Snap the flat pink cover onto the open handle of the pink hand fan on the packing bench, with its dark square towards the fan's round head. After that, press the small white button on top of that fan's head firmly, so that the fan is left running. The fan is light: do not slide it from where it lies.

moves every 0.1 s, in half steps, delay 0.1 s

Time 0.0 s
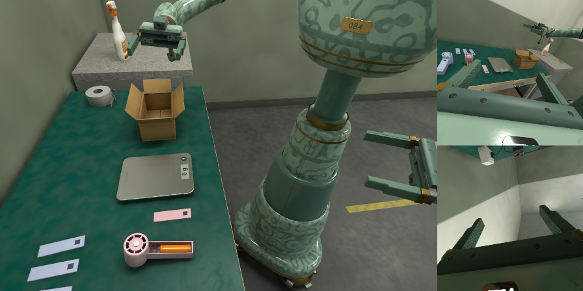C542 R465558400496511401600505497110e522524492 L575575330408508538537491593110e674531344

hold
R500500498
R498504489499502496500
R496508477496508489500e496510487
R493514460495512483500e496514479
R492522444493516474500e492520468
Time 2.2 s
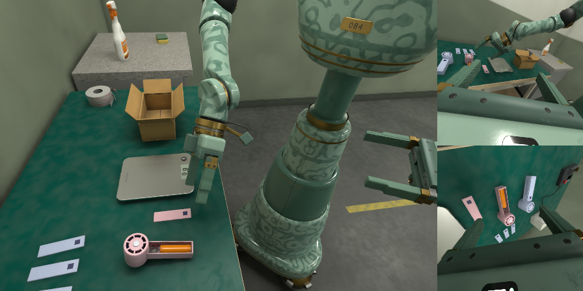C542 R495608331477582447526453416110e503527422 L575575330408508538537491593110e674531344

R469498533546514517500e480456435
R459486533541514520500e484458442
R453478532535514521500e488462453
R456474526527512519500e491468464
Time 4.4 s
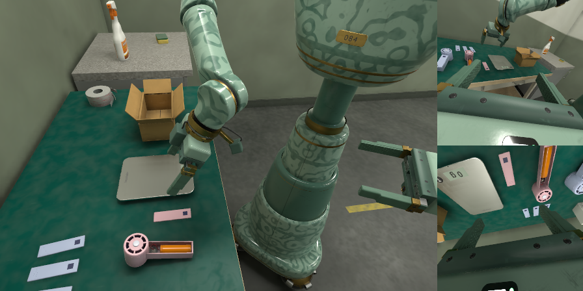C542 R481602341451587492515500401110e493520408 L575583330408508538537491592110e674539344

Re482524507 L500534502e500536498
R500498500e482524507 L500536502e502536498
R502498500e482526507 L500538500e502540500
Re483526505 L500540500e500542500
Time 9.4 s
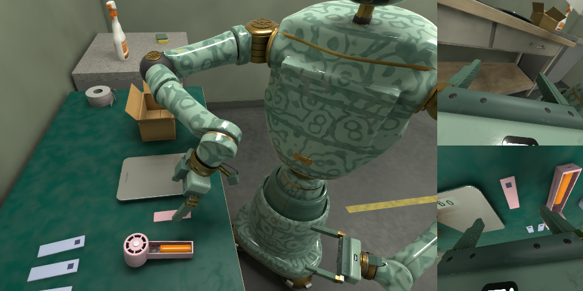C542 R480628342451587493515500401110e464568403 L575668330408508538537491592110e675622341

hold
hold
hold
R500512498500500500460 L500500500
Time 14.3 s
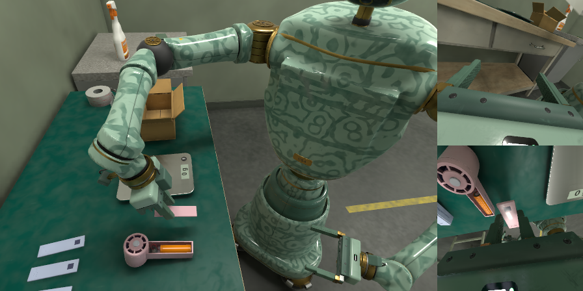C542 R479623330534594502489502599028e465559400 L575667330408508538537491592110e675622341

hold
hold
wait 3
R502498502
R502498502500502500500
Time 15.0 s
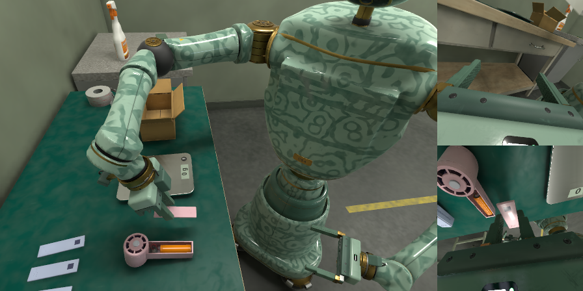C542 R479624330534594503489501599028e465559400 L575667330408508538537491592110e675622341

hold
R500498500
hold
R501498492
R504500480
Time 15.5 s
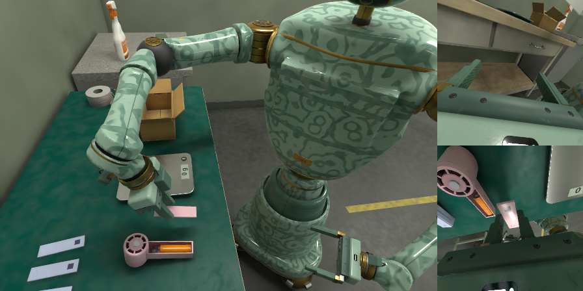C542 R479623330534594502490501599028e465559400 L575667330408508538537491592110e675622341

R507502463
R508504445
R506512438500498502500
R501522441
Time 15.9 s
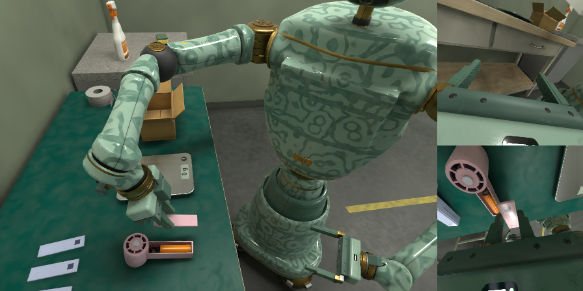C542 R481624320535594503490501599028e472561388 L575667330408508538537491592110e675622341

R494530456
R492528478
R491524494
R492520500e505520497
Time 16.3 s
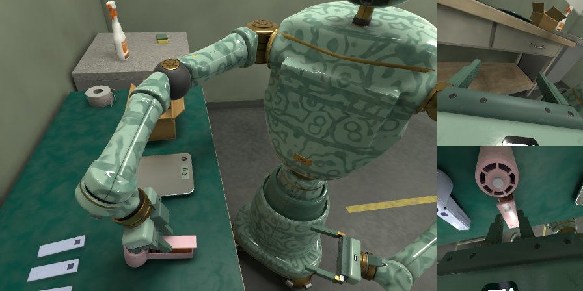C542 R480630313534594503489501599028e478566381 L575667330408508538537491592110e675622341

R492516500e505520497
R494514501
R498512502
R500510500
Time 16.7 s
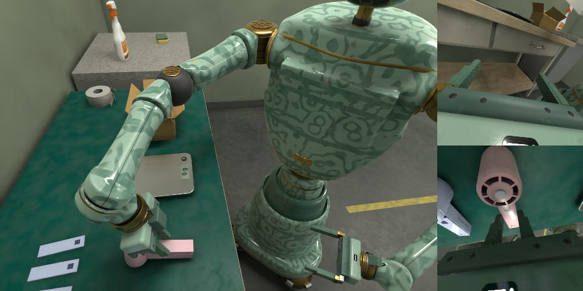C542 R478633313534594503489501599028e479569380 L575667330408508538537491592110e675622341

R500510500
hold
R500506500
R500502500
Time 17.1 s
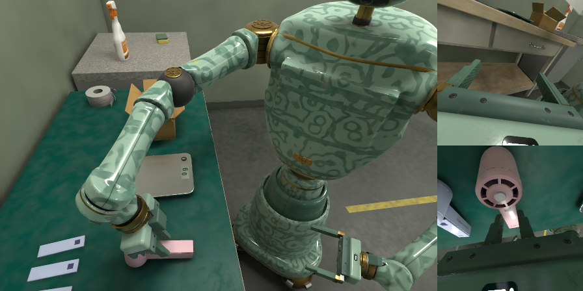C542 R479634313534594503489501599028e479569380 L575667330408508538537491592110e675622341

R500496500
R502492500
R502490500
hold
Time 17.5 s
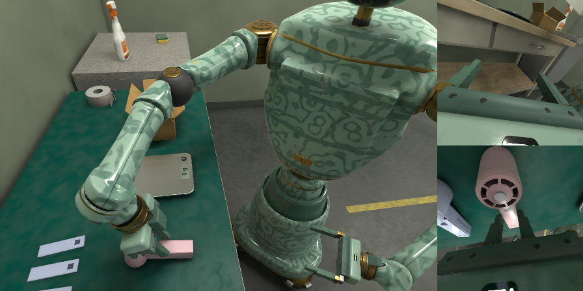C542 R479633313534594503489501599028e479568381 L575667330408508538537491592110e675622341

hold
hold
R500502502
R500506502
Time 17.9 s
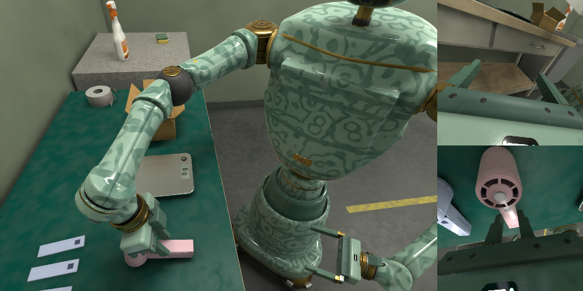C542 R479633313534594503489501599028e479568381 L575667330408508538537491592110e675622341

R498506502
hold
R500500500
hold
R500500500500500500520
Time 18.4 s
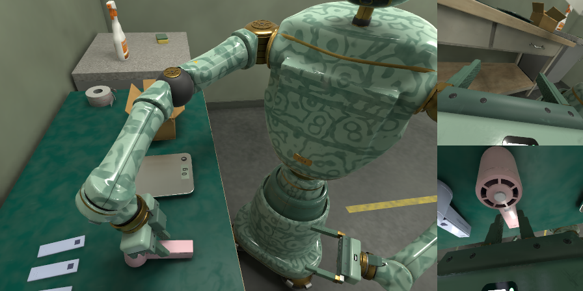C542 R478634313534594503489501599028e479569380 L575667330408508538537491592110e675622341

hold
hold
hold
R502496500
R502484500499500504500
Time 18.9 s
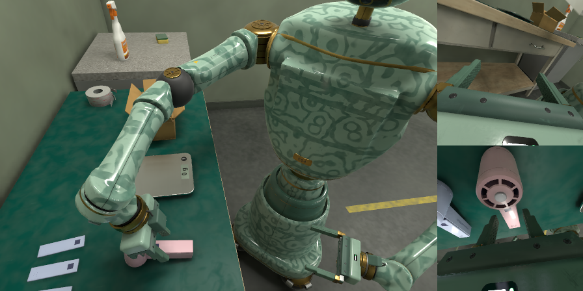C542 R478634313534594503489501599048e479569380 L575667330408508538537491592110e675622341

R500474502498498510500
R492470500495492526500
R484474499490488541500
R480476496489486549500
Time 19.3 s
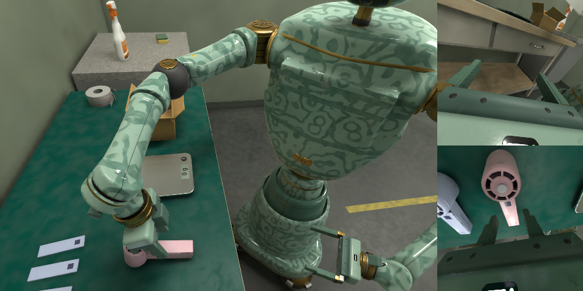C542 R477628312517599500484503599048e475563384 L575667330408508538537491592110e675622341

R478480498488486551500
R476480498488484553500
R476482498489486549500
R478484496493490539500
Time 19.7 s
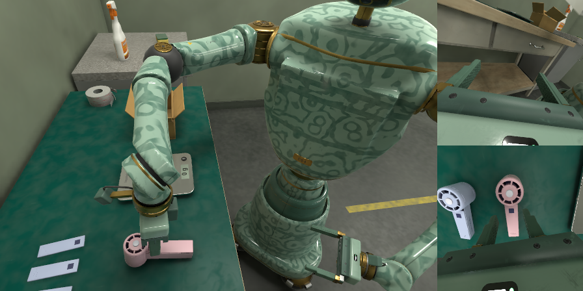C542 R472624312481598491472503596048e472556388 L575667330408508538537491592110e675622341

R482488497494492529500
R492494499497494516500
R498498502499498506500
hold
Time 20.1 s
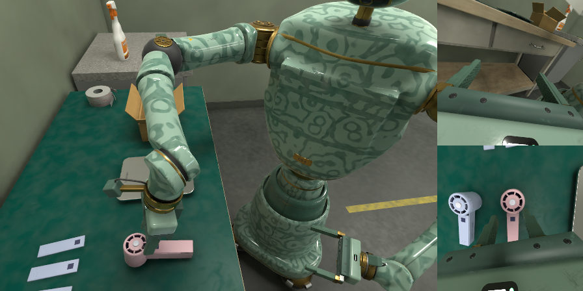C542 R470623311468594487468502595048e472554388 L575667330408508538537491592110e675622341

hold
R490496500500500502460
R480494500499498506460
R466496498497496516460
R460500497494494521500
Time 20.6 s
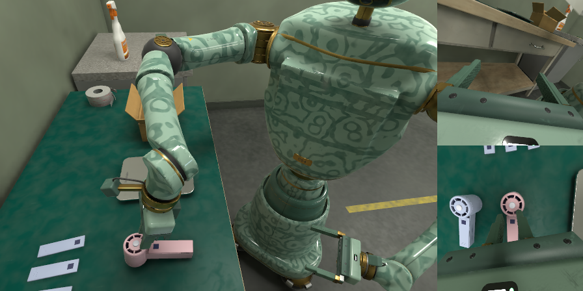C542 R467622311465593486467501594000e472554388 L575667330408508538537491592110e675622341

R470506498494494519500
R484512501497496516500
R496516501
R500516500
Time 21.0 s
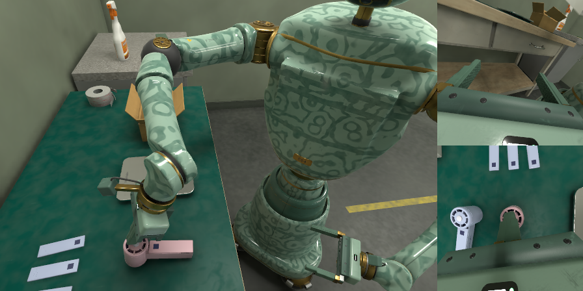C542 R461624311454587482464500593000e472556389 L575667330408508538537491592110e675622341

R498516500
R498514500
hold
hold
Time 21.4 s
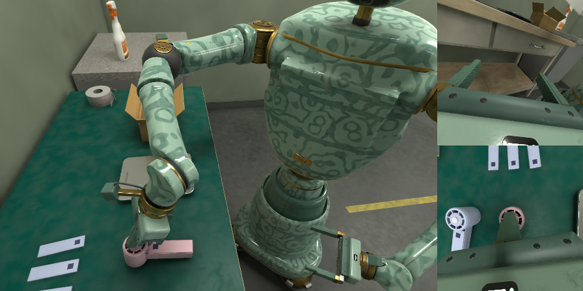C542 R461627310453587482464500593000e472557388 L575667330408508538537491592110e675622341

R502498502
R504488503e500486502
R502472500e500478502
R502460500e499476504
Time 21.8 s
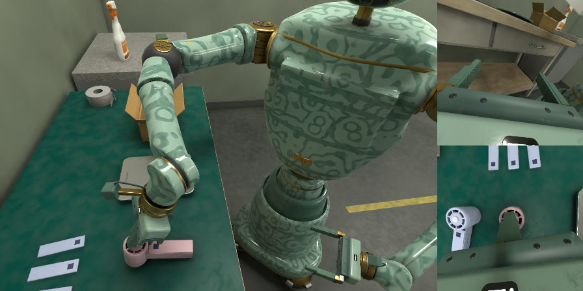C542 R461625310454587482464500593000e472555389 L575667330408508538537491592110e675622341

R500470502e500482502
Re500492502
R500500500
hold
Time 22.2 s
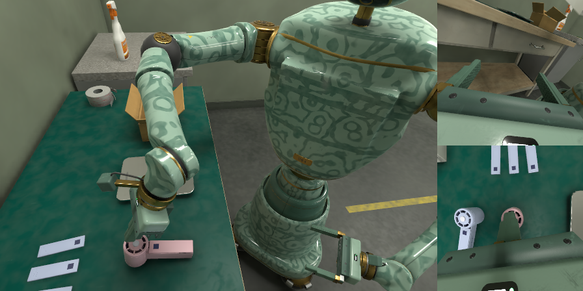C542 R461620311454587482464500593000e472553389 L575667330408508538537491592110e675622341

hold
hold
hold
R503474505500500500540
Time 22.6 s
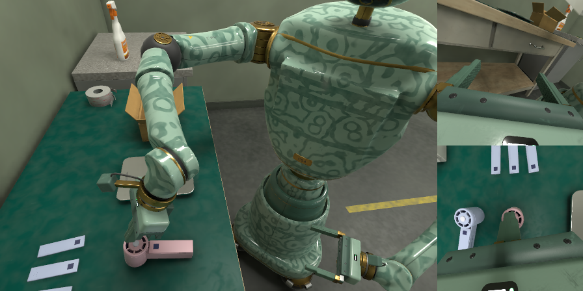C542 R461620310454587482464500593000e472553389 L575667330408508538537491592110e675622341

R506446509500500500540
R513424519500500500540
R517422528500500500540
R517438528500500500540
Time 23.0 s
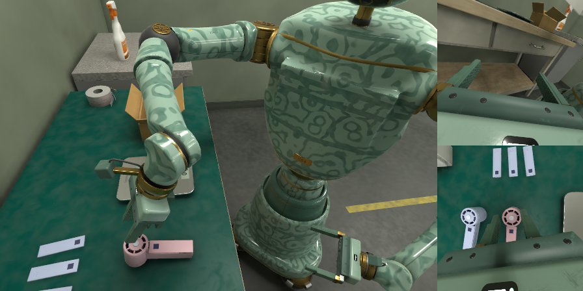C542 R463609313454587482464500593054e470545393 L575667330408508538537491592110e675622341

R514462523500500500540
R508484512500500500530
R501494504
hold
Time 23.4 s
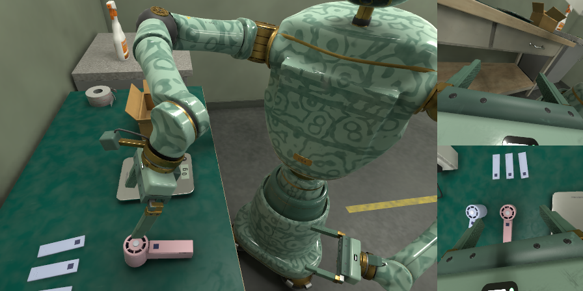C542 R465602317453586481463500593110e469542396 L575667330408508538537491592110e675622341

hold
hold
hold
hold
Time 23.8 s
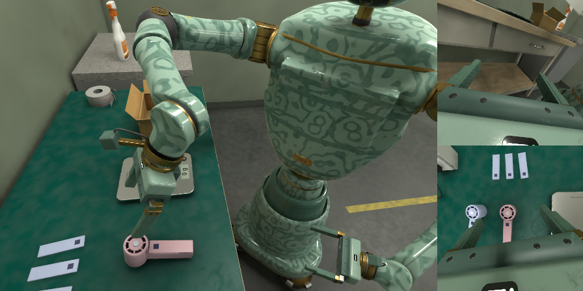C542 R465602317453587482463500593110e469542396 L575667330408508538537491592110e675622341

hold
hold
hold
hold
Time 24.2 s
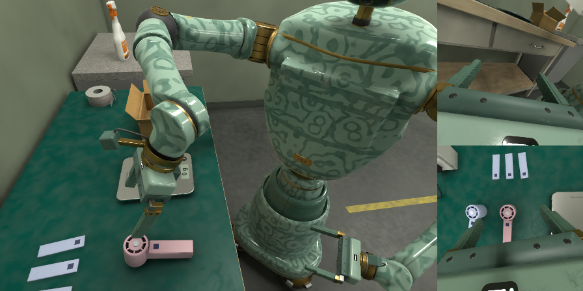C542 R465602317453587482463500593110e469542396 L575667330408508538537491592110e675622341

hold
hold
hold
hold
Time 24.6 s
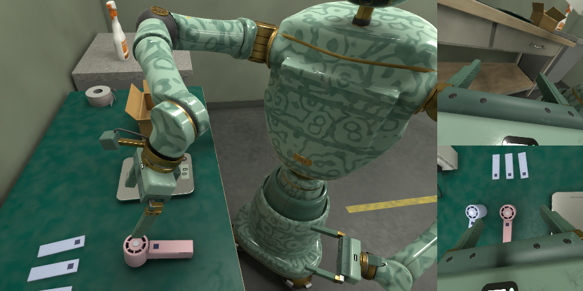C542 R465602317453587482463500593110e469542396 L575667330408508538537491592110e675622341

hold
hold
hold
hold
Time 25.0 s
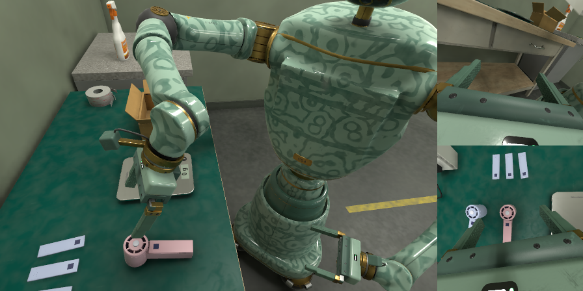C542 R465602317453587482463500593110e469542396 L575667330408508538537491592110e675622341

hold
hold
hold
hold
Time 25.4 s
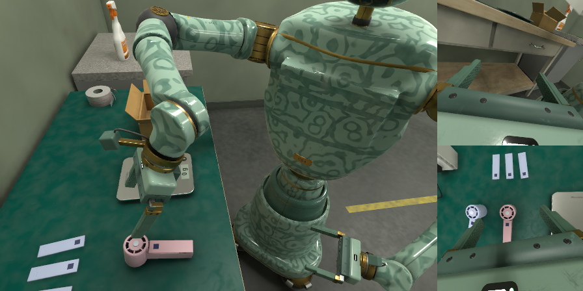C542 R465602317453587482463500593110e469542396 L575667330408508538537491592110e675622341

hold
hold
hold
hold
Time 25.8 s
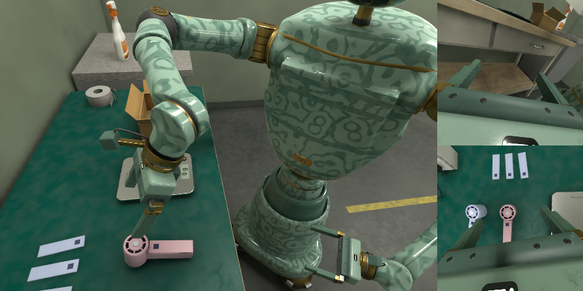C542 R465602317453587482463500593110e469542396 L575667330408508538537491592110e675622341

hold
hold
hold
hold
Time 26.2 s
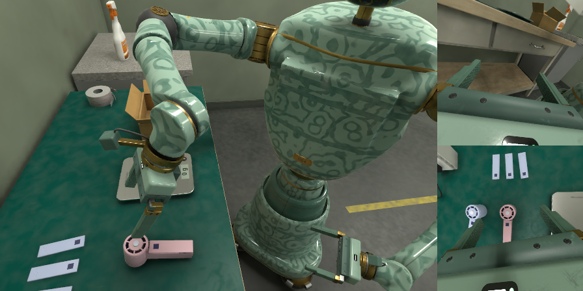C542 R465602317453587482463500593110e469542396 L575667330408508538537491592110e675622341

hold
hold
hold
hold
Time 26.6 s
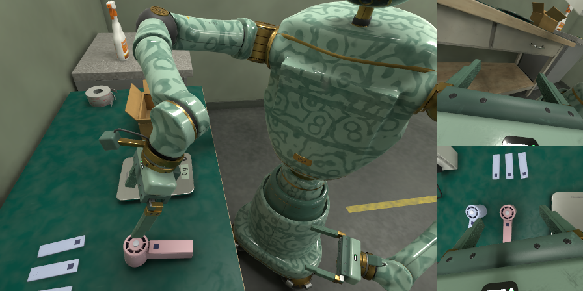C542 R465602317453587482463500593110e469542396 L575667330408508538537491592110e675622341

hold
hold
hold
hold
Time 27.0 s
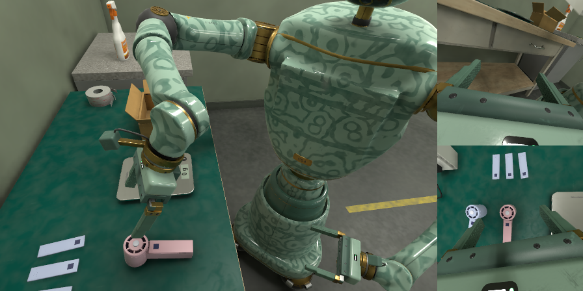C542 R465602317453587482463500593110e469542396 L575667330408508538537491592110e675622341

hold
hold
hold
hold
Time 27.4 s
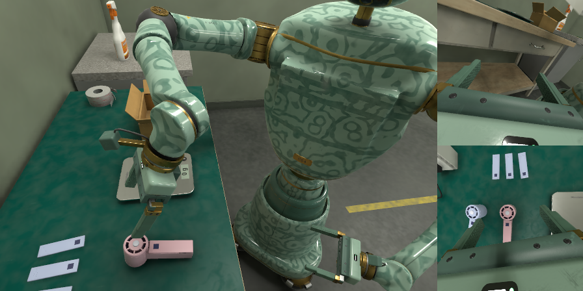C542 R465602317453587482463500593110e469542396 L575667330408508538537491592110e675622341

hold
hold
hold
hold
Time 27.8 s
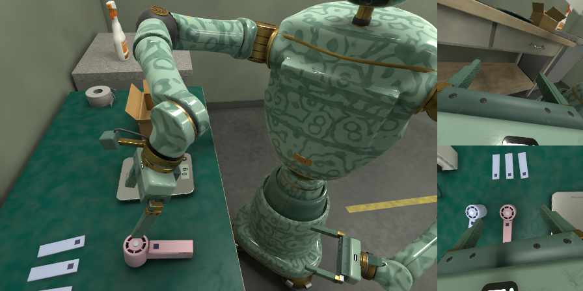C542 R465602317453587482463500593110e469542396 L575667330408508538537491592110e675622341

hold
hold
hold
hold
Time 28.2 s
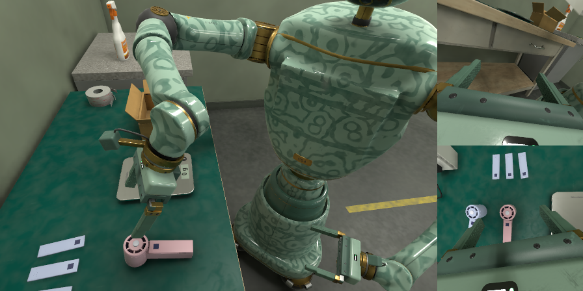C542 R465602317453587482463500593110e469542396 L575667330408508538537491592110e675622341

hold
hold
hold
hold
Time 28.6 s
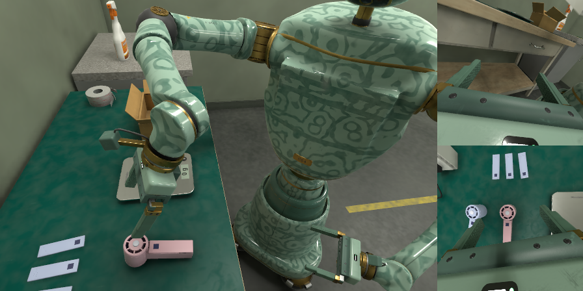C542 R465602317453587482463500593110e469542396 L575667330408508538537491592110e675622341

hold
hold
hold
hold
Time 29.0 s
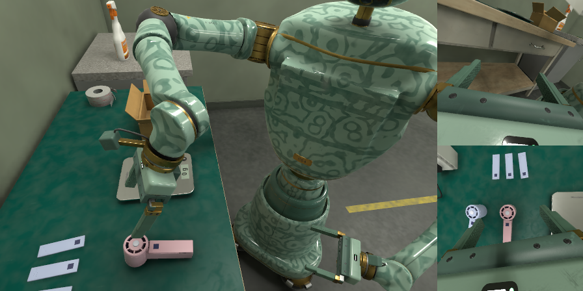C542 R465602317453587482463500593110e469542396 L575667330408508538537491592110e675622341

hold
hold
hold
hold
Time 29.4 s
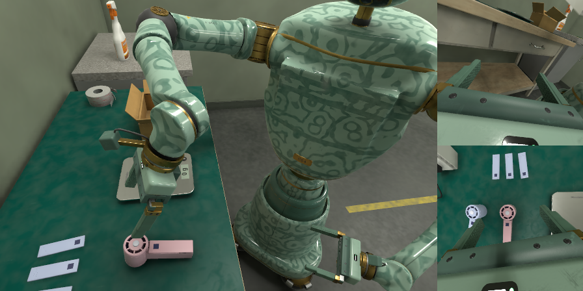C542 R465602317453587482463500593110e469542396 L575667330408508538537491592110e675622341

hold
hold
hold
hold
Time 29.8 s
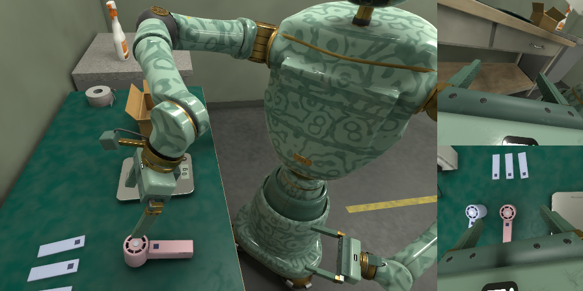C542 R465602317453587482463500593110e469542396 L575667330408508538537491592110e675622341

hold
hold
hold
hold
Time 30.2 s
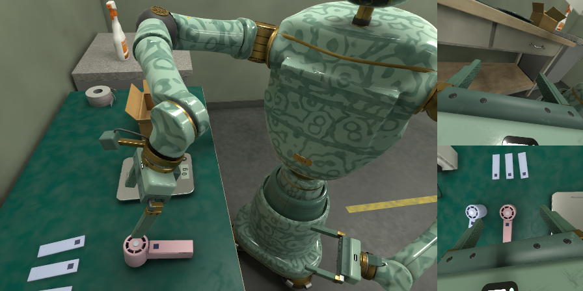C542 R465602317453587482463500593110e469542396 L575667330408508538537491592110e675622341

hold
hold
hold
hold
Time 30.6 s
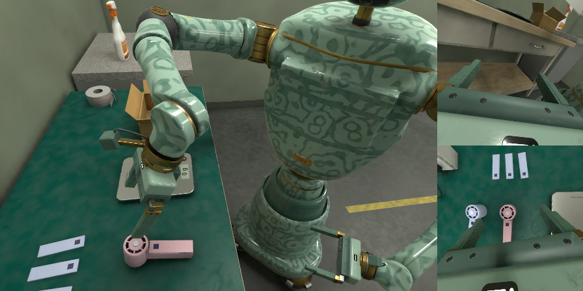C542 R465602317453587482463500593110e469542396 L575667330408508538537491592110e675622341

hold
hold
hold
hold
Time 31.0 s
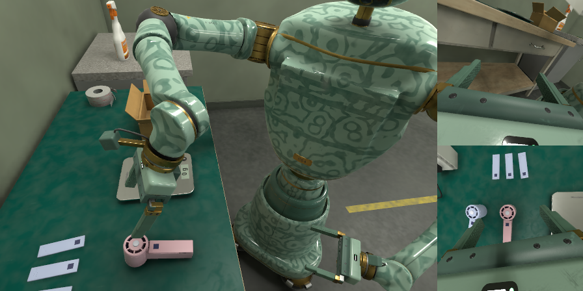C542 R465602317453587482463500593110e469542396 L575667330408508538537491592110e675622341

hold
hold
hold
hold
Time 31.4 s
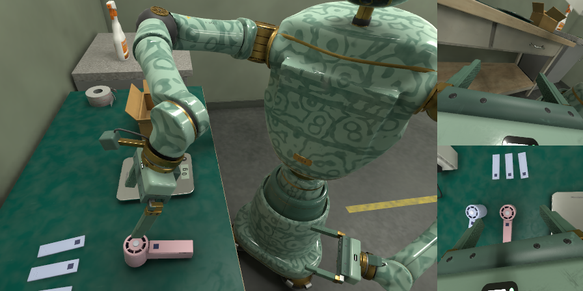C542 R465602317453587482463500593110e469542396 L575667330408508538537491592110e675622341

hold
hold
hold
hold
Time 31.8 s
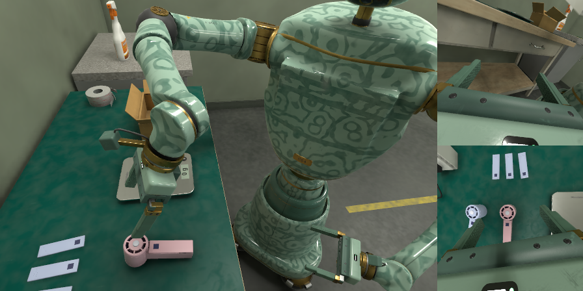C542 R465602317453587482463500593110e469542396 L575667330408508538537491592110e675622341

hold
hold
hold
hold
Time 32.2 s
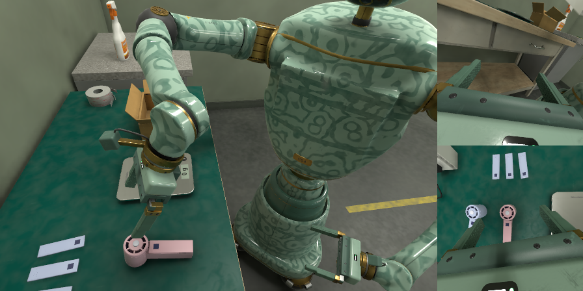C542 R465602317453587482463500593110e469542396 L575667330408508538537491592110e675622341

hold
hold
hold
hold
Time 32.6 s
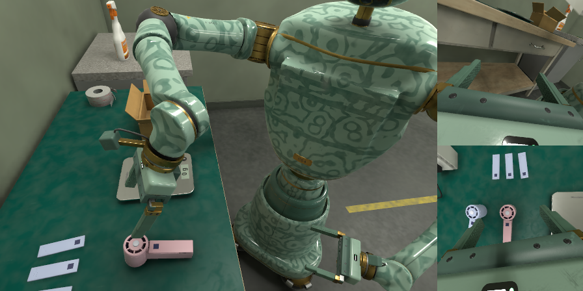C542 R465602317453587482463500593110e469542396 L575667330408508538537491592110e675622341

hold
hold
hold
hold
